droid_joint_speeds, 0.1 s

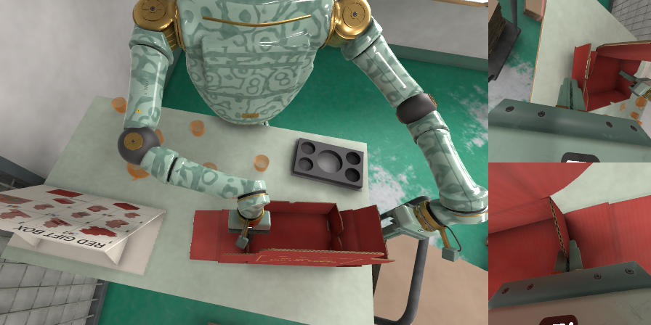R joints 81 14 -94 83 79 -90 108, 562 -41 23, 37 -4 -93, -11 -99 -1, 3. L joints 62 45 -39 73 116 -102 36, 591 306 114, 17 -49 -86, -22 -87 45, 2. Torso joints 308. Base. Camera 660 -86 771, -43 6 -90, 8 100 4

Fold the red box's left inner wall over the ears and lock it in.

[0.00, 0.00, 0.00, 0.00, 0.00, 0.00, 0.00, 1.00, -0.04, -0.05, -0.09, 0.41, -0.07, 0.14, 0.37, 0.86, 0.000, 0.000, 0.000, 0.00]
